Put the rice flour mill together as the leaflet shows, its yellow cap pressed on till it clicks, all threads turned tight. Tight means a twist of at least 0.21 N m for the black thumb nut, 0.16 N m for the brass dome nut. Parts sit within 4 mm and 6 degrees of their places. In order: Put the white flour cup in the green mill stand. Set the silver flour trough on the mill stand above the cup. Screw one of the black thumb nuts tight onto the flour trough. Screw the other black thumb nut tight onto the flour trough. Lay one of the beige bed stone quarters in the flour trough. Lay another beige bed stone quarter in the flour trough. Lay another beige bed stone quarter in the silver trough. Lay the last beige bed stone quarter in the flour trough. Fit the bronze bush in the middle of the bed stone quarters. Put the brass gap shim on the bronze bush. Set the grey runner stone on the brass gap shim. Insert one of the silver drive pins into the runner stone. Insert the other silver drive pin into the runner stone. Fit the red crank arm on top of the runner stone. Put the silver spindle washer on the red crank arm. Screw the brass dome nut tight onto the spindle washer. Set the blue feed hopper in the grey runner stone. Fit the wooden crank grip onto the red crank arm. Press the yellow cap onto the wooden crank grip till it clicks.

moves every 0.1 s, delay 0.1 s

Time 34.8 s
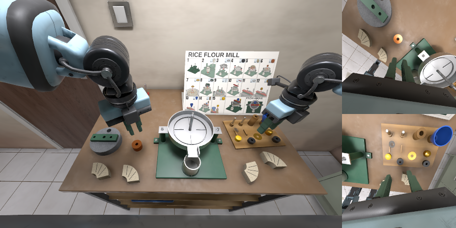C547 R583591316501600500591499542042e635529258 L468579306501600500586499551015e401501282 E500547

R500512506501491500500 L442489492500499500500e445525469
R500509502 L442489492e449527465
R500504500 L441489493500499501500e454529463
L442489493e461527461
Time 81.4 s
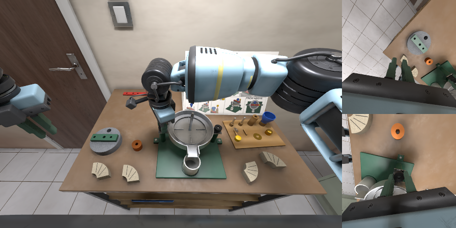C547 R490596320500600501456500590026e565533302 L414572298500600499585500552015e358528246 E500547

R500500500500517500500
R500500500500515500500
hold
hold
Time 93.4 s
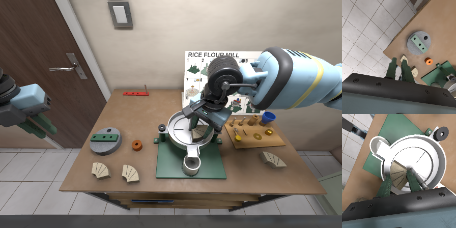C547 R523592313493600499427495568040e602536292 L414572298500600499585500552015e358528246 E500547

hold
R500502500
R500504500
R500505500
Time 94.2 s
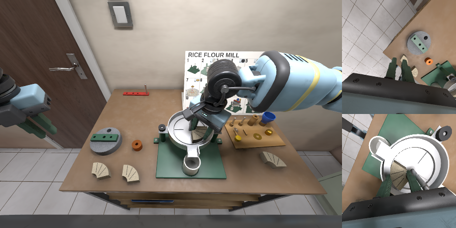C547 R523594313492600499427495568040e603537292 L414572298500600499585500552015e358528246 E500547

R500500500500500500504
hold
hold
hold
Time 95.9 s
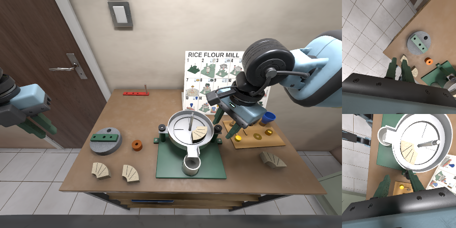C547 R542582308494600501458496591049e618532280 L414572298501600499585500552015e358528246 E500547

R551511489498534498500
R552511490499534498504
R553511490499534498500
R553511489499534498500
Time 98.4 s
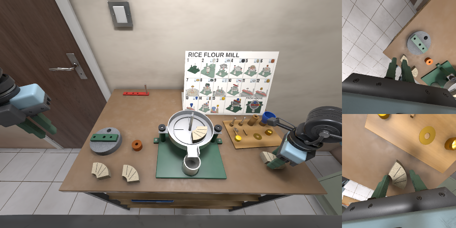C547 R595616298501600500568499573056e643546239 L414572298500600499585500552015e358528246 E500547

hold
R500500500500500500479
hold
hold
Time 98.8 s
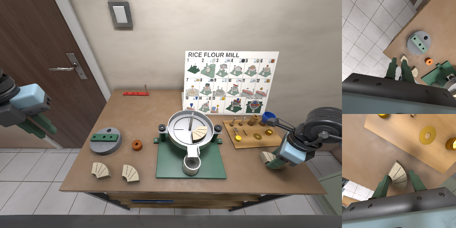C547 R595616298501600500568499573047e643546239 L414572298500600499585500552015e358528246 E500547

hold
hold
R500500500500500500494
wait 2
R500490500
R499479500
R496469502e501489501
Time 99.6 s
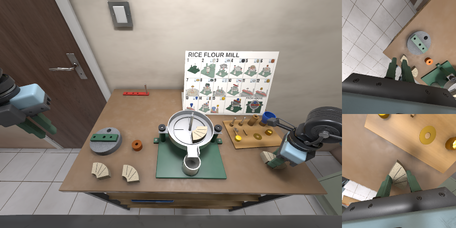C547 R595615298501600500568499573040e643546239 L414572298500600499585500552015e358528246 E500547

R490464504e497489509
R477465510e494489522
R466472514499500501500
R457476520
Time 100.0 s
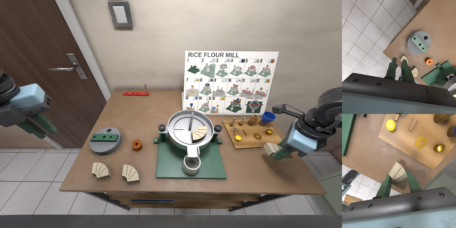C547 R590601300501600500568499573040e642542243 L414572298500600499585500552015e358528246 E500547

R451478522499501501500
R449479522
R450479522e469484546
R449479522500500501500e466484543
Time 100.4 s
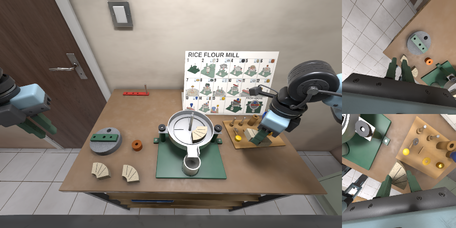C547 R570591309500600499569501572040e632536263 L414572298500600499585500552015e358528246 E500547

R449480522499501501500e463486540
R449479523499501501500e460486537
R450479522500501501500e459486532
R451480521500501501500e458487528
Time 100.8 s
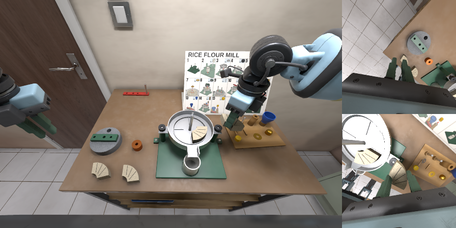C547 R547582319499600498570502572040e615530282 L414572298500600499585500552015e358528246 E500547

R454481520500500501500e458489524
R465488516500500501500e467493517
R476495511500500501500
R489503505
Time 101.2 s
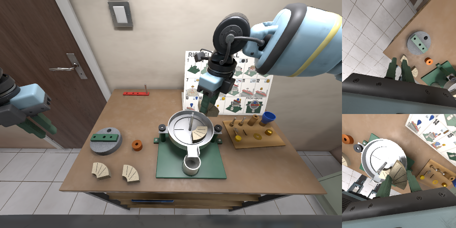C547 R528575327498600497570503571040e598525292 L414572298500600499585500552015e359528246 E500547

R497505502
hold
hold
hold
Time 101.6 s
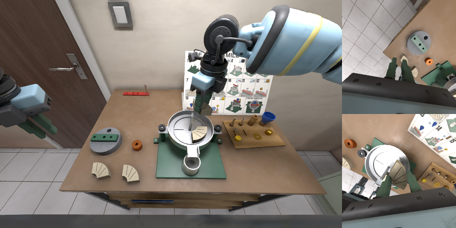C547 R525576329497600497570504571040e595526294 L414572298500600499585500552015e358528246 E500547

hold
hold
R499509499
R498518498
R498524498
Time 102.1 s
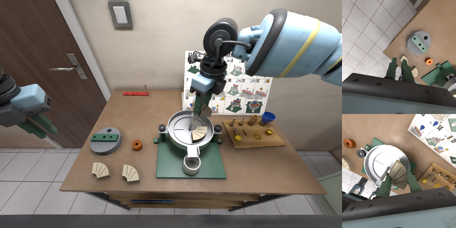C547 R525579328498600497570504571040e595527294 L414572298500600499585500552015e358528246 E500547

R498524499
R498522498
R498518498
R499513498
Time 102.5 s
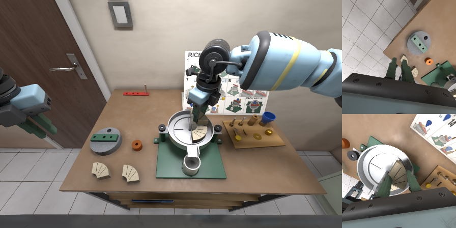C547 R524589327497600497570504571040e595532295 L414572298500600499585500552015e358528246 E500547

R499507499
R500503500
R500501500499500500500
hold
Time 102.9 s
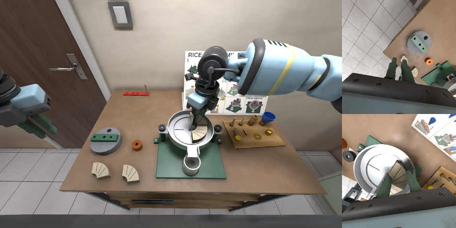C547 R523592327497600497570504571040e595534295 L414572298500600499585500552015e358528246 E500547

hold
R500501500
R500504500
R500505500
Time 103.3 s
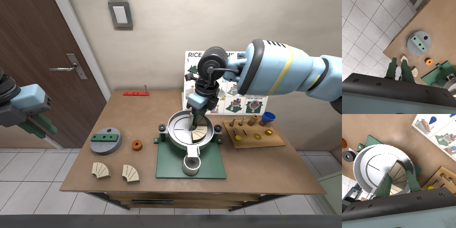C547 R523592327497600496570505571040e595534295 L414572298500600499585500552015e358528246 E500547

R500505500
hold
hold
R500501500500500500510
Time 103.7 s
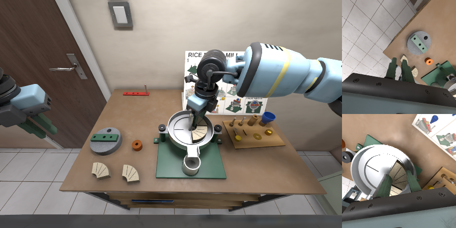C547 R523594327497600496570504571040e595535295 L414572298500600499585500552015e358528246 E500547

R500501500500500500504
hold
hold
hold
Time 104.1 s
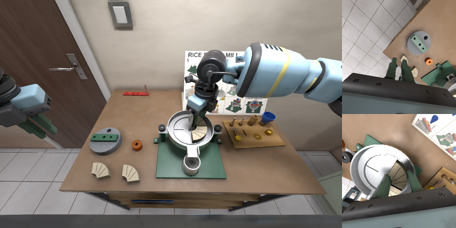C547 R523594327497600496570504571044e595535295 L414572298500600499585500552015e358528246 E500547

hold
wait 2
R500491500 L506502498500510500500
R501482501 L513504497500521500500
R503473503 L518506496500528500500
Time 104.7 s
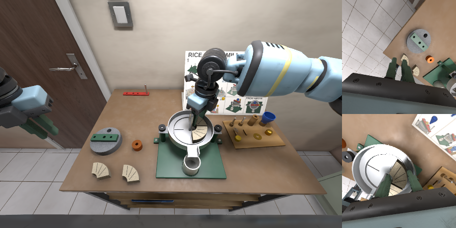C547 R523592327497600496570504571044e595535295 L415573298500600499590500543015e359528246 E500547

R505469503500501500500e502482496 L520507495500531500500
R511472497500506500500 L520507494500532500500
R519480490500512500500 L521507494500533500500
R532487483500520499500 L521506494500533500500e506495512
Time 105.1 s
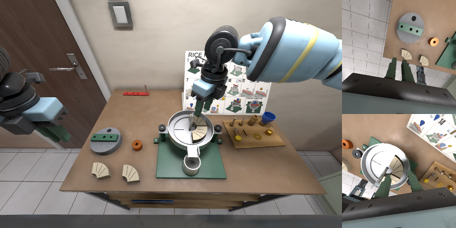C547 R527580327497600497574504567044e597528293 L424576296500600499600500498015e361527251 E500547

R542491478500527499500 L521507495500533500500e508493513
R547493476500530499500 L521507495500533500500
R547493475500530498500 L521507494500533500500
R547492475500531498500 L520508494500533499500
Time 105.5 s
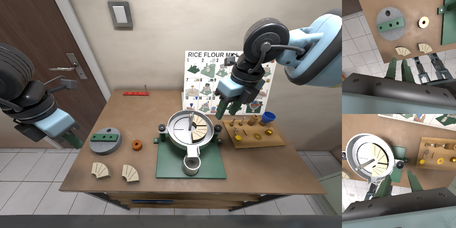C547 R545575318497600499595503532044e613526283 L433579293500600499586500450015e364525257 E500547

R547492475500531498500e537500460 L520509495500533499509
R547492475500531499500e534500457 L520509495500532500500
R547493475499531499500 L521509495500532500515
R546493476499530498500 L520509495500533500500e514496517
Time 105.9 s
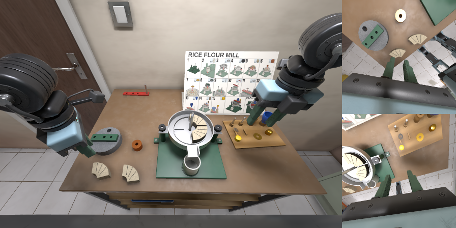C547 R566572307499600501599501486044e629526266 L442583291500600499552499415030e369525265 E500547

R543494477500528498500 L520510494500533500508
R531498483500521499500 L520510495500532499500
R520503489500513499500 L520511495500533499507
R509505496 L520511495500533500500
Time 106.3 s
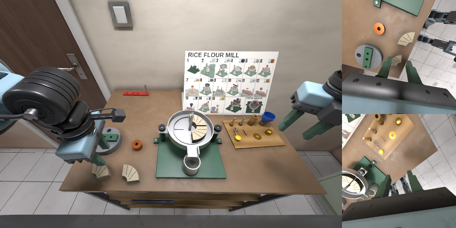C547 R582570298501600501587500451044e639531249 L451587289500600499505499400045e375524273 E500547

R503506499499501499500 L520510495500533500507e518500518
L520510495500533500500
R500501500500500500500 L519511495500531500503
L514511496500524500500
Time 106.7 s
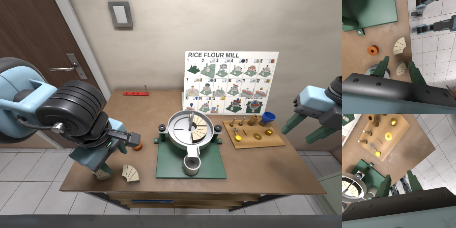C547 R584572298502600500586499448044e640532246 L460592287500600499456499410056e383525281 E500547

L509511497500516499500
L505509498500508499500
L502507499
L501504500
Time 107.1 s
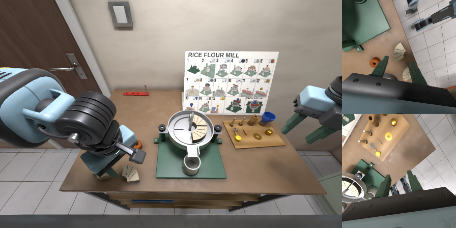C547 R584572298502600500586499448044e640532246 L463596285500600499438499421056e387528285 E500547

hold
hold
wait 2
L499510500
L498521500501499500500e500509502
